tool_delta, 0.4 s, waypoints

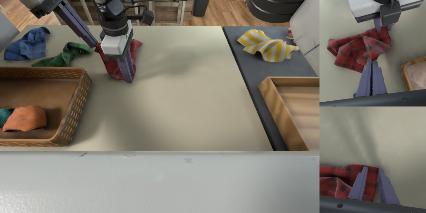R -112 351 335, 0 100 0, -10 0 -100, 26. L -228 264 404, 33 94 0, -17 6 -98, 2. Base. Head 0 60. Camera 1145, 0 87 50, 100 0 0

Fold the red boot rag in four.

R500500503500500500493 L500500500500500500498 B500500500
